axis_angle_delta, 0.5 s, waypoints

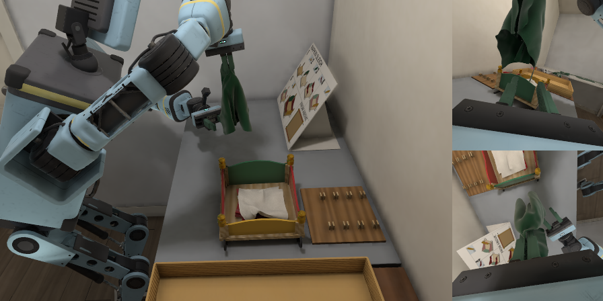R 530 -7 1115, 13 -3 -99, -97 22 -13, 2. L 488 26 925, 27 -95 14, -96 -27 1, 38. Base. Camera 351 -964 1527, 12 81 -58, 98 -20 -7

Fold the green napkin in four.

right position: 0.0 0.0 0.0; gripper: 0.5
left position: -0.2 -1.6 0.1; rotation: 0.29 -0.02 -0.96 0.1
base: 0.0 0.0 0.0
